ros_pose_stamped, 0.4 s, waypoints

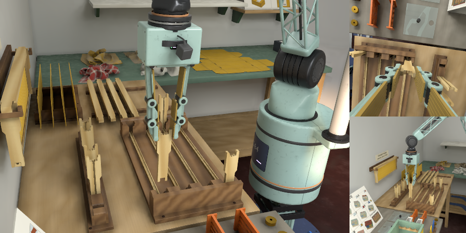R 597 377 246, 2 0 -100, 99 10 2, 34. Base. Camera 743 1097 621, -21 -88 -42, -98 21 4
pose: {position: {x: 0.5970, y: 0.3770, z: 0.2462}, orientation: {x: 0.671, y: 0.742, z: 0.007, w: 0.007}}
gripper: {position: 0.0338}
base: {forward: 0.0000, left: 0.0000, turn_left: 0.000}

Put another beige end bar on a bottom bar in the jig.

pose: {position: {x: 0.4779, y: 0.3716, z: 0.2343}, orientation: {x: 0.670, y: 0.742, z: 0.000, w: -0.001}}
gripper: {position: 0.0000}
